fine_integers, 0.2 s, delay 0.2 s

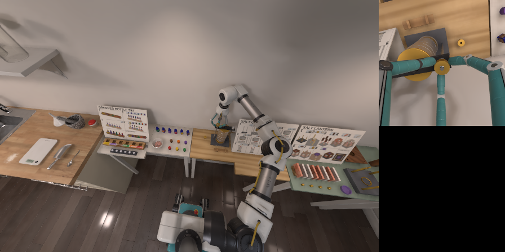R 647 -117 1102, 0 0 -100, 66 76 0, 26, tips 0 -20 198, 17 10 199, -18 8 199. Base. Camera 79 5 1873, 56 9 -82, 16 -99 0
64715,-11658,110152,10983,29400,-43,2634,0,-1951,19831,1716,998,19890,-1752,819,19939,0,0,0

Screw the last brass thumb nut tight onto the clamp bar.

64711,-11578,111412,10877,29425,-8,3484,0,-2425,19893,2171,1228,19896,-2297,1209,19940,0,19,2
